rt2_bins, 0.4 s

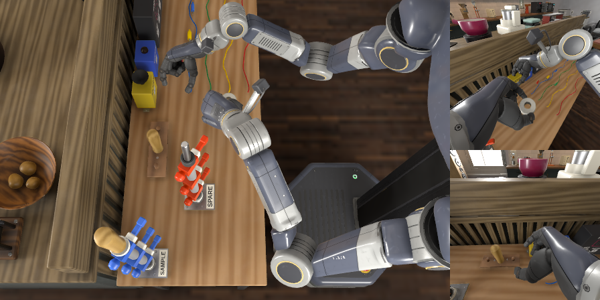R 605 -234 917, 19 55 -82, 95 -32 0, 33, tips 15 13 124, 15 80 125, 6 44 74, -10 40 66, -21 39 60. L 466 -157 977, -26 -51 -82, -89 46 0, 21, tips 15 -22 124, 15 -72 125, 6 -45 63, -10 -43 56, -22 -41 51. Base. Camera 480 329 1920, -1 -35 -94, -100 0 1

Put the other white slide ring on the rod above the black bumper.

0 128 126 127 128 128 127 167 128 128 128 128 128 128 128 128 128 128 128 128 128 128 128 143 160 193 128 128 143 240 128 128 128 128 128 128 128 128 128 128 128 128 128 128 128 128 128 128
